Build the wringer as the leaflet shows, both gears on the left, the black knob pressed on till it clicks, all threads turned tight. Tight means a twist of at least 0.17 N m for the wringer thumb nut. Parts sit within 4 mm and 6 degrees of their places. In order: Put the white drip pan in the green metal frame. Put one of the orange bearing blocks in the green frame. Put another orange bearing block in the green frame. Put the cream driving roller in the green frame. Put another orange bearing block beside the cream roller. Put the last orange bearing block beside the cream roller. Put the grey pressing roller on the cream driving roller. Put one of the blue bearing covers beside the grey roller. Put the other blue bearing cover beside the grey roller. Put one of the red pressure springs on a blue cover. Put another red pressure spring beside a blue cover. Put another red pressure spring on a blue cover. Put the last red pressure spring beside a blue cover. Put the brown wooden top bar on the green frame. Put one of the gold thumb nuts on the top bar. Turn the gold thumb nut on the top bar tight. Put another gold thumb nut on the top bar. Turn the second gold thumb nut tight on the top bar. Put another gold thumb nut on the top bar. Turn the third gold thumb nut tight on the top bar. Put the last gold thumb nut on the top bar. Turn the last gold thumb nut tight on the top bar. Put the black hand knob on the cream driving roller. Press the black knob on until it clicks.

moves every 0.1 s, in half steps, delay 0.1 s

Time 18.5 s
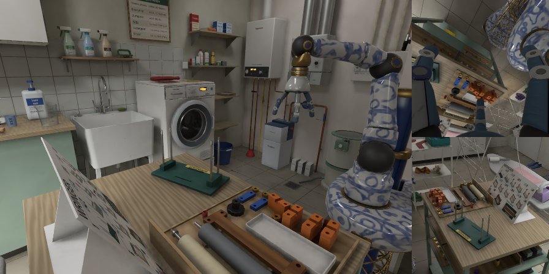C518 R587543464500600500569500427142t500418647i571541647m429541647e666498465

hold
R500498500t500506500i495497500m505497500
R500496500t500512500i490494500m510494500
Rt500511500i490494500m510494500
Rt500509499i491495499m509495499
Rt500506500i491495500m509495500
Rt500505500i490495500m510495500
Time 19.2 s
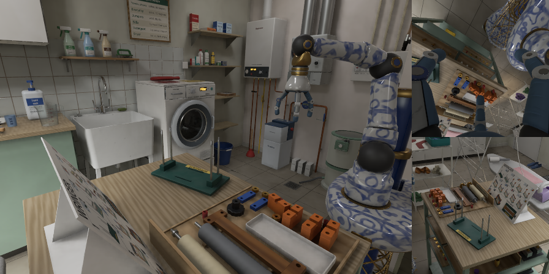C518 R587543464500600500569500427119t500432647i558534647m442534647e666497465

Rt500506500i490494500m510494500
R500498500t500507500i490494500m510494500
R500488500t500508500i490494500m510494500e500490500
R500476500t500508500i490494500m510494500e500476500
R500464500t500508500i490494500m510494500e500462500
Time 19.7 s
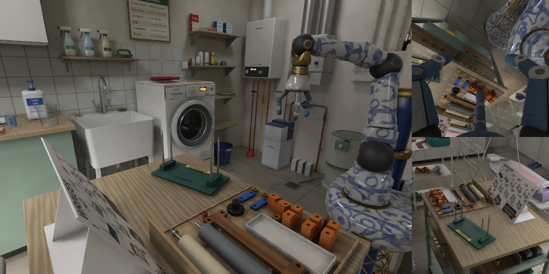C518 R587541464500600500569500427090t500442647i544525647m456525647e666495465

R500454500t500508500i490494500m510494500e499456499
R500446500t500509500i489494500m511494500e497456497
R500452500t500510500i489494500m511494500e499458499
R500458500t500512500i489494500m511494500e500458500
R500458500t500512500i489494500m511494500e500458500
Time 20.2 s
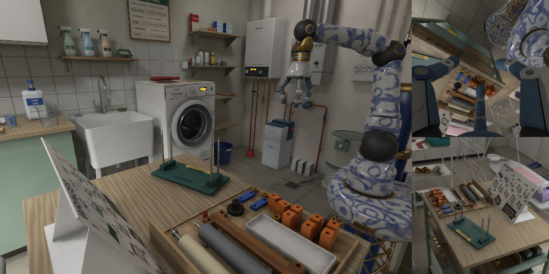C518 R587529464500600500569500427058t500456647i529517647m471517647e666484464

R500458500t500512500i489494500m511494500e500458500
R500458500t500512500i495497500m505497500e500458500
R500460500t500513500i495497500m505497500e500458500
R500460500t500512500e500458500
R500460500t500506498i489494496m511494496e500458500
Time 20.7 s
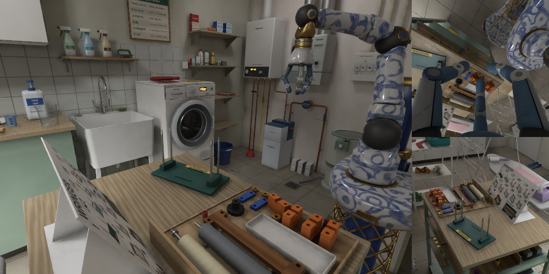C518 R587516464500600500569500427027t500477647i517510647m483510647e666472464

R500460500t500517491i476486485m524486485e499458501
R500466500t500503499i498498499m502498499e500458503
R500478500t500499502i508504503m492504503e503468503
hold
hold
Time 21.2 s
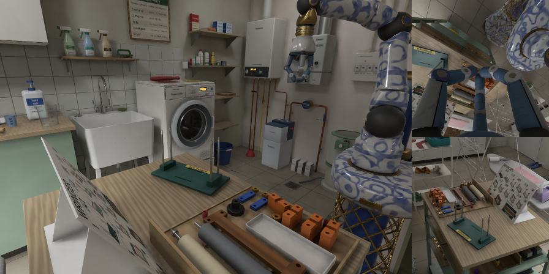C518 R587509464500600500569500427014t500483645i512506645m488506645e666463465

hold
hold
hold
B500497500
B501491500
B501484500
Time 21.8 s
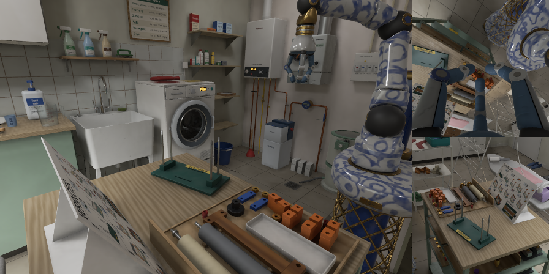C518 R587509465500600500569500427022t500481646i516509646m484509646e665464466

B502476500
B503469500
B503462501
B503456501
R499500501 B504452500
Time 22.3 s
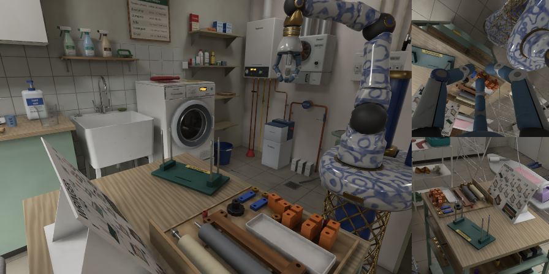C518 R574509475500600500569500427022t500481646i516509646m484509646e652464478

B504449500
B504447501
B505446501
B505446500
B504447500
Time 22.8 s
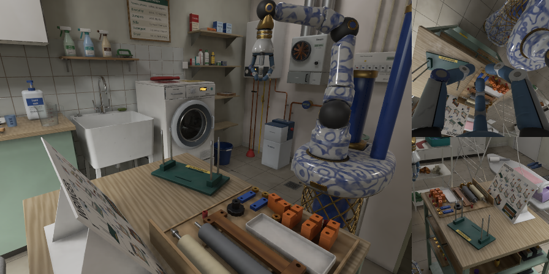C518 R553509494500600500569500428022t500481646i516509646m484509646e630464496

B504450500
B504454501
B503459501
B503465500
B502471500
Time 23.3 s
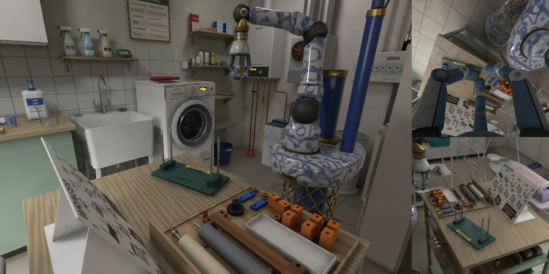C518 R534509510500600500569500428022t500481646i516509646m484509646e612464512

B502478500
B501486500
hold
hold
hold
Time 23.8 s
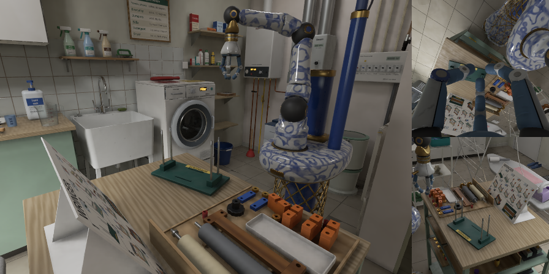C518 R528509516500600500569500428022t500481646i516509646m484509646e607464516

hold
hold
hold
R497498494501502501500
R490494484506508503500
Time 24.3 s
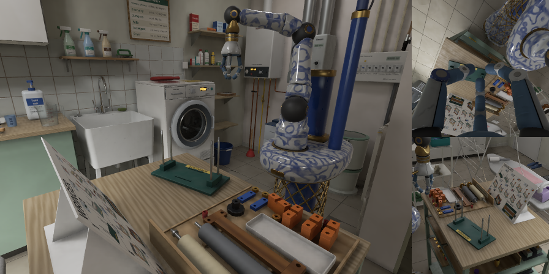C518 R528509515500600500569500428022t500481646i516509646m484509646e607464516

R482490470510514504500
R477490456514518506500
R470490443517522509500
R465490429518526513500
R462494412519530517500
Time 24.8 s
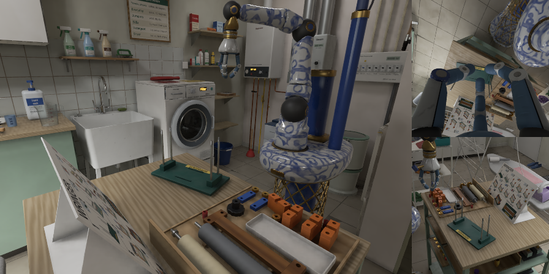C518 R522507505495599512556513418022t500481646i516509646m484509646e603460507

R460502397519532520500
R457512383517534523500
R459524368514534526500
R465538356511534529500
R473554348505534528500
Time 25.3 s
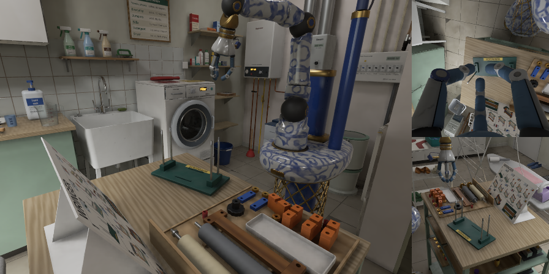C518 R510509475482593532524536410022t500481646i516509646m484509646e592458489

R483570341498532530500
R498586339491532528500e449514427
R512598339485532525500e442520434
R527608344478532521500e439526437
R545612345473532515500e443530438
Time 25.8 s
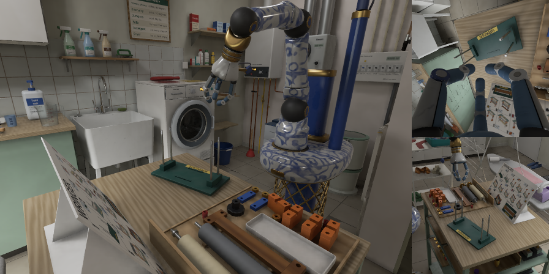C518 R509534428470588536483532407022t500481646i516509646m484509646e577463468

R562610357469532508500e446532444
R575604370467534501500e449534449
R584596383468536495500e450536457
R593582394468536492500e453536465
R594568407469536488500e455536471
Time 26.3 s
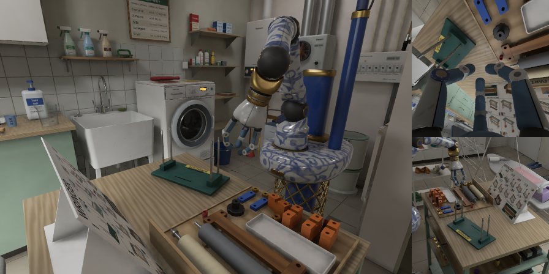C518 R527559396476595522456509411022t500481646i516509646m484509646e563473454

R592554420472536485500e459534475
R586540431475534483500e464532482
R579528444479530481500e468528487
R566518456483526483500e473524490
R553512466488522487500e477520494
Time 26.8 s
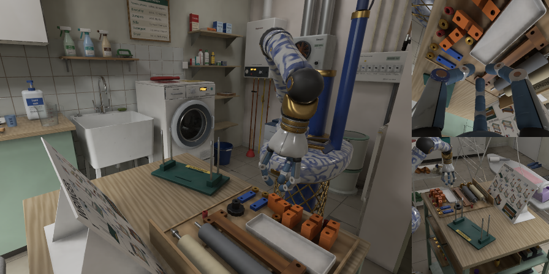C518 R550571376493600506431499428022t500481646i516509646m484509646e554481448

R539506477490518490500e483516497
R524502485493512493500e489508500
R510500493
hold
hold
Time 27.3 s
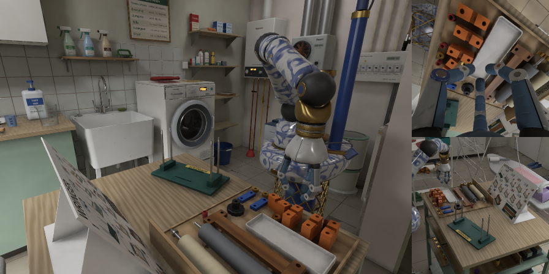C518 R558573371499600500423499436022t500481646i516509646m484509646e552484447

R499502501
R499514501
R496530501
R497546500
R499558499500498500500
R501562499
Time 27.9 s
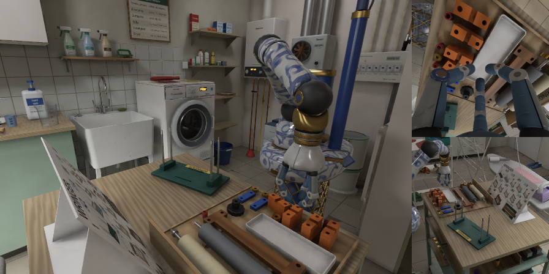C518 R557580371499600500423500436022t500481646i516509646m484509646e550487445

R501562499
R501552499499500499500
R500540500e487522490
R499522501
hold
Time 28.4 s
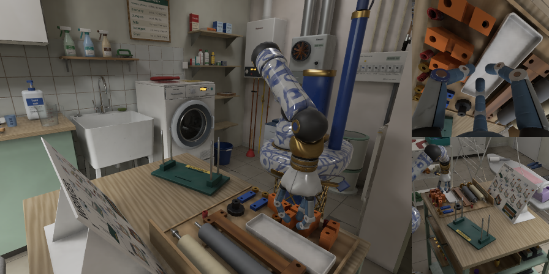C518 R557594371500600500424500435022t500481646i516509646m484509646e548492441

hold
hold
R512484486
R523474472
R526492469501500501500
R522516476
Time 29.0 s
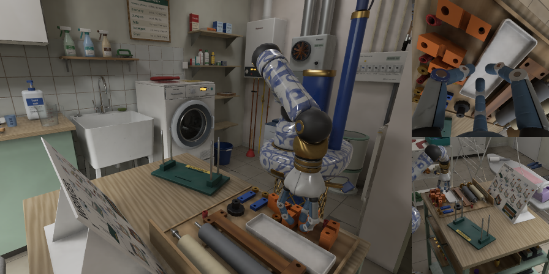C518 R560591367500600500424500435022t500481646i516509646m484509646e551493438

R512518486
hold
hold
R500500500
R500502500
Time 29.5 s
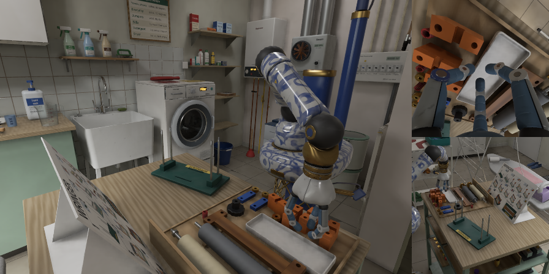C518 R562594364500600500424500435022t500481646i516509646m484509646e551495435

R500514500
R500526500
R500532500
R500530500500502500500
R500524500
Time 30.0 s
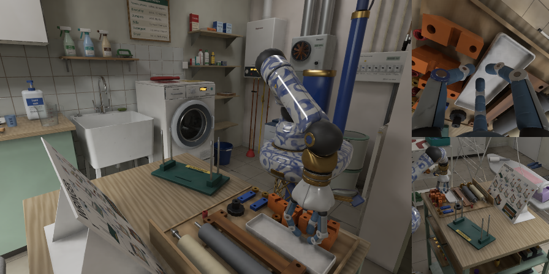C518 R562599364500600500424500435022t500481646i516509646m484509646e551498433

R500518500
R500510500
hold
hold
Rt500502500i498499500m502500500
Rt500504500i497498500m504498500
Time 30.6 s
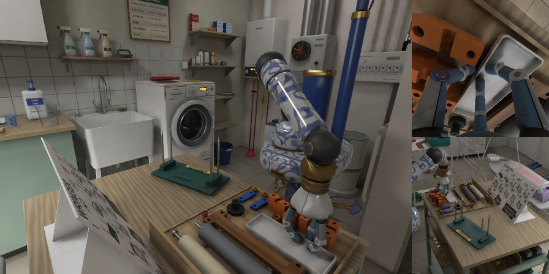C518 R562603364500600500423500436021t500481646i516509646m484509646e551499432

Rt500504500i496498500
Rt500504500m503498500
Rt500504500i496498500m503498500
Rt500504500m503498500
Rt500505500i496498500m503498500
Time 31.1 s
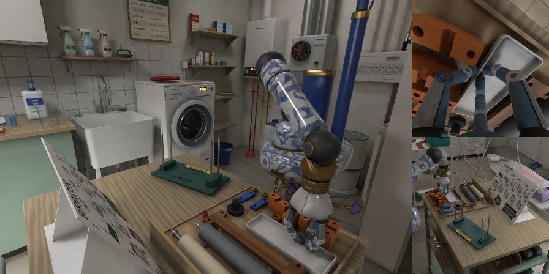C518 R562603364500600500423500436010t500487647i511506646m489506646e551499432

Rt500499500i496498500m504498500
Rm504498500
Ri496497500m502499500
Ri496497500m499500500
Ri496497500m498501500
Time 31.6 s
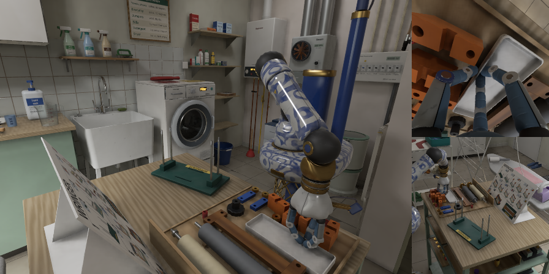C518 R562603364500600500423500436005t500486647i506504647m491505647e551499432

Rt500509496i491495494m510494494
Rt500517491i481489485m521488486
Rt500523486i475485476m528484477
Ri475486478
Rm526486479
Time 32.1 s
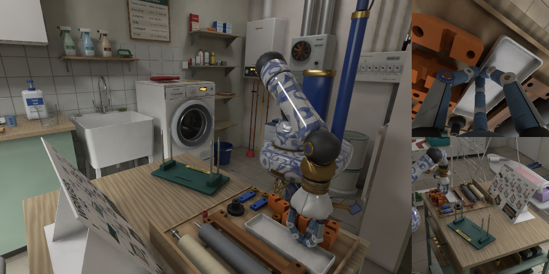C518 R562603364500600500423500436000t500489645i504502645m494503645e551499432

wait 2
R499480504t500520488
R496460507e495480521
R487444518499498501500e491470534
R477436531500496500500e491460545
R468430545500496500500
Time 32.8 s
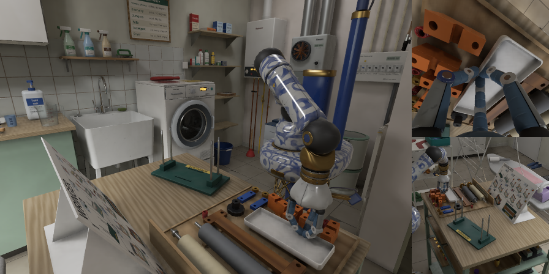C518 R559592368499600500424499435000t500489645i504502645m494503645e549492439

R462428556500496500500
R455430563501494499500
R451432567501494499500
R451434570503494500500
R452434568501494501500e507462577
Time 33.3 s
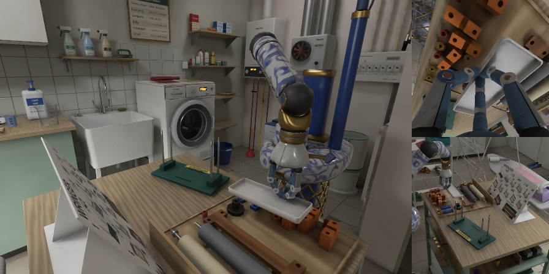C518 R549576383500600499427499431000t500490645i504503645m494503645e550479459

R452432568501494501500
R449432568501494499500
R449434568501494499500
R449436568501494499500
R448442573503494500500
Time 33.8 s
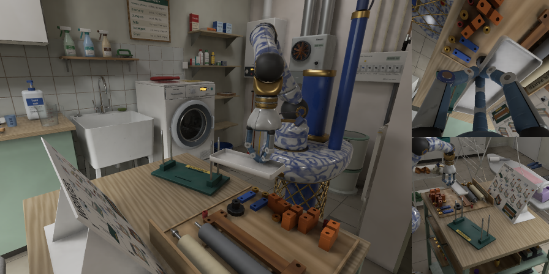C518 R536558401500600499431499427000t500490645i504502645m494503645e556469478

R446452577503494500500e524482554
R442470581501494501500e517488553
R437486585500492500500
R437496585501492499500
R437500585503492500500
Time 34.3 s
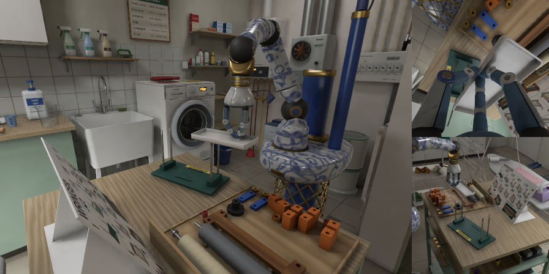C518 R521549423500600500436500423000t500490645i504503645m494503645e561466492

R437500585501492501500
R439500586501494501500e498506544
R439500586501494501500
R440502582501492501500
R448508573
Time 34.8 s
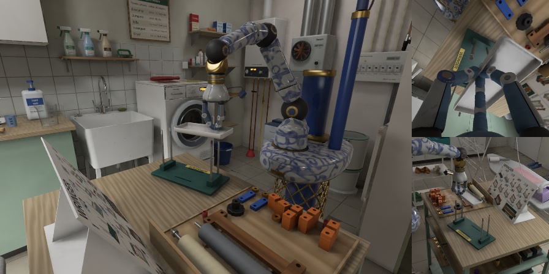C518 R505549446500600500442500419000t500490645i504503645m494503645e560468503

R453514564501496501500
R462514550500496500500
R472512538500496500500e485514522
R485506520
hold
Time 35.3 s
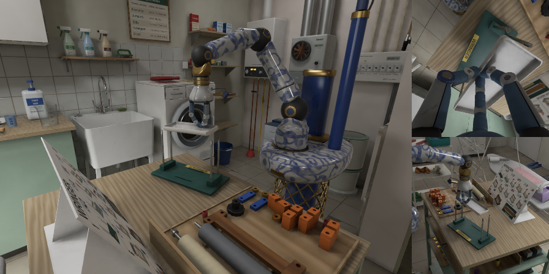C518 R495553461501600500445501416000t500490645i504503645m494503645e556471509

R501498499501500501500
hold
R500500500
hold
R501508499499500504500
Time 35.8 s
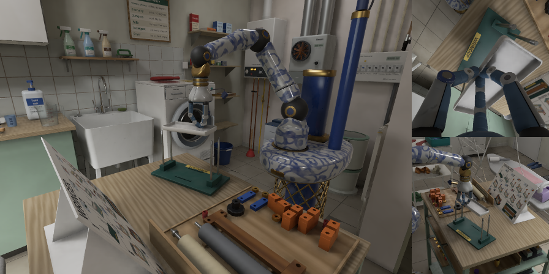C518 R495553461500600501445501416000t500490645i504503645m494503645e556471509

R503522497494500511500
R503538497493500513500
R501552499
R500566500
R500578500e465522506
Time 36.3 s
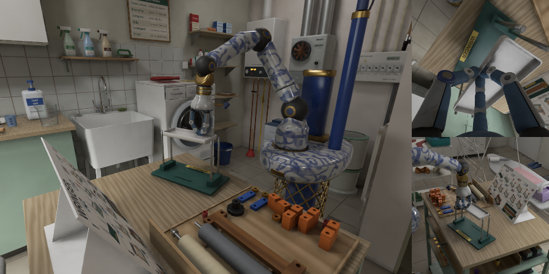C518 R495565460494600497445494416000t500490645i504503645m494503645e556472510

R501584501e459526506
R500584500e458528502
R499578499
R500568500
R501554501
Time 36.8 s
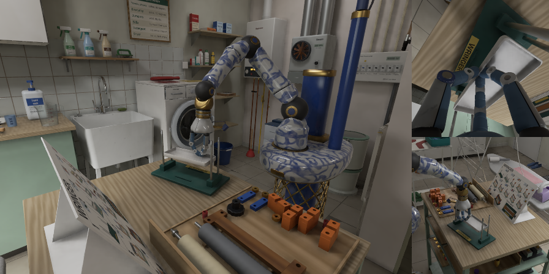C518 R495586460494600497445494416000t500490645i504503645m494503645e545479510

R503542500
R500528500
hold
hold
hold
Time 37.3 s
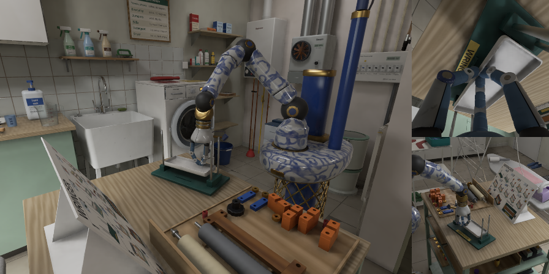C518 R495593460494600497445494416000t500490645i504503645m494503645e542481509

hold
R500500500
R500504500501500501500
R501508499
R501510499
R500512500500500503500
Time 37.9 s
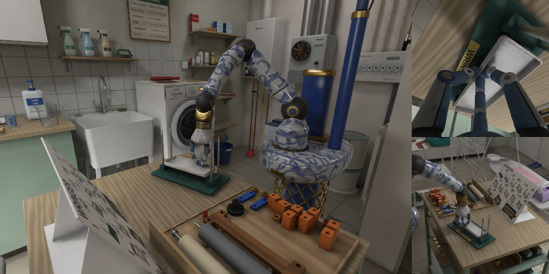C518 R495594460493600498446494416000t500490645i504503645m494503645e542481509

R500512500
R501510501
R500510500
R500510500
R501510499
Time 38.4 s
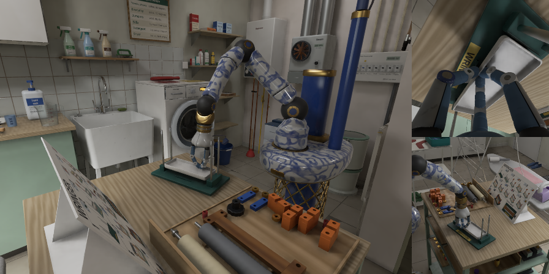C518 R495597460492600498446494416000t500490645i504503645m494503645e540482508

R500510500
R500510500e491510503
R500510500
R500510500
R500512500
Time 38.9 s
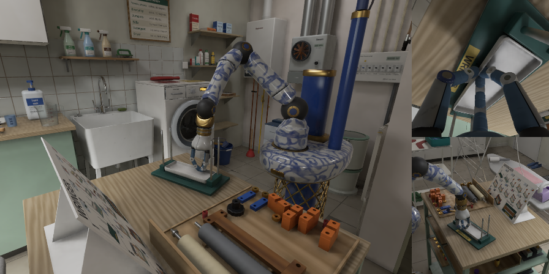C518 R495600460492600498446494416000t500490645i504503645m494503645e538484508

R500510500
R500500500
hold
hold
hold
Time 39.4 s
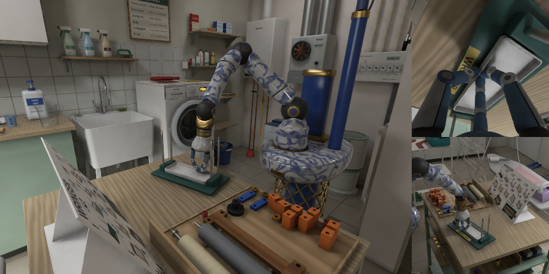C518 R495601460492600498446494416000t500490645i504503645m494504645e538484508

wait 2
Rt500517490i479487482m523487483
Rt500507497i490494494m510494494
Rt500499500i501500500m499500500
Rt500499500i501500500m499500500
Rt500498499i501500499m499500499
Rt500498499i502500499m499500499
Rt500495500i504502499m496502499
R500498500t500488501i513507501m490506501
Rt500482501i518510501m485509501
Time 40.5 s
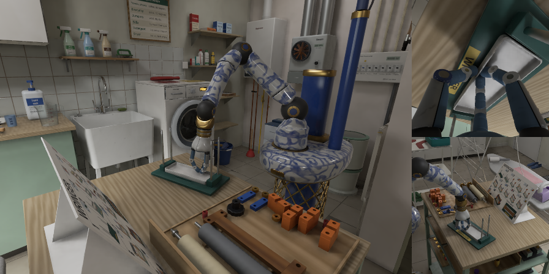C518 R495601460492600498446494416008t500485645i508505645m490506645e538484508

Rt500481501i520511501m482510501
R500500500t500481501i519510501m482511501
Rt500482501i518510501m482510501
Rt500482500i517510500m482510500
Rt500482500i521512500m483510500
